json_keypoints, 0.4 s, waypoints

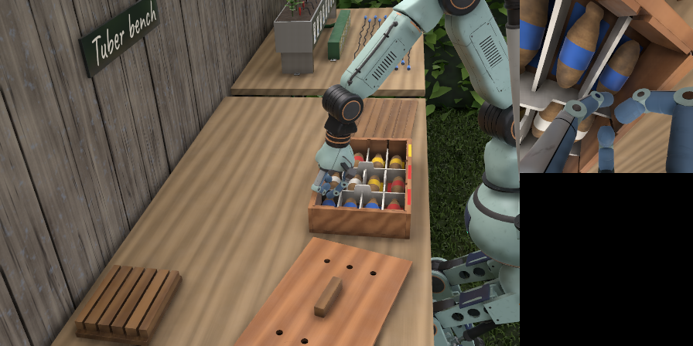R 357 265 54, 14 3 -99, 97 18 14, 10, tips 0 2 145, 17 9 109, -16 9 108. Base. Camera -30 1434 846, 38 -77 -50, -91 -40 -9
{"arm": {"points": [340.7, 261.1, 173.0, 342.3, 261.9, 52.0, 371.9, 267.2, 56.3], "thumb": [0.0, 1.7, 145.2], "index": [16.6, 9.4, 108.5], "middle": [-16.4, 9.2, 107.9]}, "base": [0.0, 0.0, 0.000]}

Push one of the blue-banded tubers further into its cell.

{"arm": {"points": [340.0, 265.9, 173.0, 341.7, 266.5, 52.1, 370.8, 271.8, 56.2], "thumb": [0.0, -0.7, 147.3], "index": [17.0, 9.2, 108.4], "middle": [-16.6, 9.3, 107.9]}, "base": [0.0, 0.1, 0.000]}
